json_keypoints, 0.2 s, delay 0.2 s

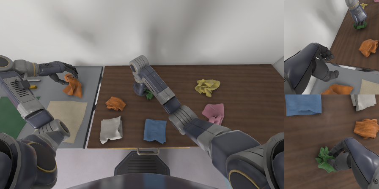R 510 -34 877, 42 -49 -76, -51 57 -65, 1, tips 15 41 123, 22 57 126, 4 58 125, -13 50 122, -28 52 109. L 495 372 1002, 15 -19 -97, -61 75 -25, 40, tips 15 -19 125, 21 -74 126, 4 -75 125, -12 -75 122, -28 -77 109. Base. Head 0 57. Camera 103 2 1471, 54 0 -84, 0 -100 0
{"right": {"points": [459.8, 25.3, 967.7, 515.8, -40.1, 883.5, 505.0, -27.9, 869.6], "thumb": [14.7, 40.9, 123.5], "index": [21.6, 57.0, 126.3], "middle": [3.7, 57.7, 124.7], "ring": [-12.9, 50.2, 122.0], "little": [-27.8, 52.4, 109.4]}, "left": {"points": [477.2, 395.2, 1118.1, 477.0, 394.4, 994.5, 513.4, 349.4, 1009.1], "thumb": [15.2, -19.5, 124.8], "index": [20.6, -73.8, 125.8], "middle": [3.8, -74.6, 125.4], "ring": [-12.2, -75.3, 121.9], "little": [-27.9, -77.1, 109.3]}, "base": [0.0, 0.0, 0.000], "head": [-0.001, 1.001]}

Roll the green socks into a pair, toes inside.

{"right": {"points": [451.1, 35.1, 954.9, 517.1, -41.4, 889.4, 509.0, -32.2, 873.6], "thumb": [20.3, 76.6, 102.1], "index": [19.2, 31.9, 114.5], "middle": [4.9, 47.5, 120.1], "ring": [-12.8, 50.5, 121.9], "little": [-27.3, 52.5, 109.4]}, "left": {"points": [477.4, 395.4, 1117.9, 477.3, 394.5, 994.3, 513.4, 349.7, 1008.9], "thumb": [15.3, -19.5, 124.8], "index": [20.6, -74.0, 125.9], "middle": [3.8, -74.5, 125.1], "ring": [-12.2, -76.1, 121.8], "little": [-27.8, -77.6, 109.3]}}
